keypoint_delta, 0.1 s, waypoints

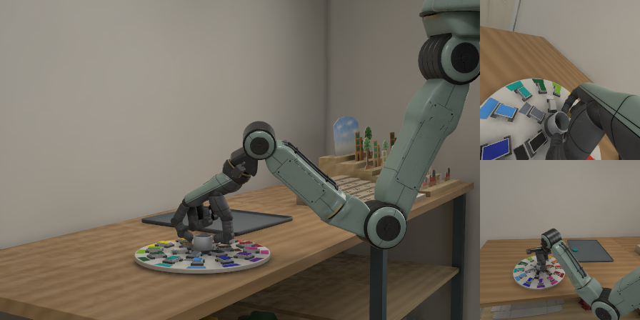R -82 330 1506, 0 100 0, -93 0 36, 30, tips 22 22 129, 23 90 130, 8 53 77, -13 51 68. Base. Camera 364, 0 10 100, 100 0 0

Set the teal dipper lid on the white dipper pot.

R500499500496500502504500498t500500500i499500500m500500506r500499506 B500500500
